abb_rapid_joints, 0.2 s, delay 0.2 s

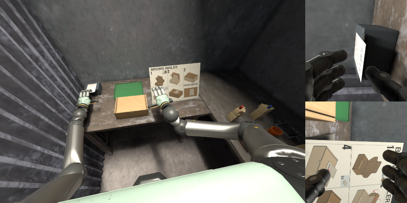R joints 39 44 -80 120 50 -55 26, 619 -131 177, 95 9 -30, 28 15 95, 73, tips 0 -46 145, 23 45 147, 0 44 147, -23 45 146. L joints 21 10 15 67 -16 -6 4, 800 397 93, 99 4 -13, -13 -1 -99, 27, tips 0 22 145, 23 -21 147, 0 -22 146, -23 -22 146. Torso joints 801. Base. Camera 132 -13 675, 65 -11 -75, -17 -99 0
T_ROB_R: MoveAbsJ [38.6,43.9,-80.0,119.6,49.8,-54.9,26.5], vmax, fine, tool0;
T_ROB_R: g_MoveTo 72.9;
T_ROB_R: Set_thumb [0.0,-46.2,144.8];
T_ROB_R: Set_index [23.0,44.9,146.6];
T_ROB_R: Set_middle [0.0,44.4,146.7];
T_ROB_R: Set_ring [-23.0,44.9,146.3];
T_ROB_L: MoveAbsJ [21.1,9.6,14.7,66.8,-15.6,-5.8,3.7], vmax, fine, tool0;
T_ROB_L: g_MoveTo 26.6;
T_ROB_L: Set_thumb [0.0,22.3,144.7];
T_ROB_L: Set_index [23.0,-20.9,146.5];
T_ROB_L: Set_middle [0.0,-22.0,146.4];
T_ROB_L: Set_ring [-23.0,-22.4,146.3];
Set_torso [800.8];
Set_base [0.0,0.0,0.0];

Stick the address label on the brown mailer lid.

T_ROB_R: MoveAbsJ [38.5,43.9,-80.0,119.6,49.9,-54.9,26.4], vmax, fine, tool0;
T_ROB_R: g_MoveTo 73.3;
T_ROB_R: Set_index [23.0,45.2,146.6];
T_ROB_R: Set_middle [0.0,44.8,146.7];
T_ROB_R: Set_ring [-23.0,45.2,146.3];
T_ROB_L: MoveAbsJ [29.4,11.3,13.0,47.2,-15.2,11.4,0.2], vmax, fine, tool0;
T_ROB_L: g_MoveTo 24.5;
T_ROB_L: Set_thumb [0.0,19.4,144.2];
T_ROB_L: Set_index [23.0,-19.5,146.5];
T_ROB_L: Set_middle [0.0,-20.3,146.4];
T_ROB_L: Set_ring [-23.0,-20.2,146.3];
Set_base [-0.1,0.0,0.0];
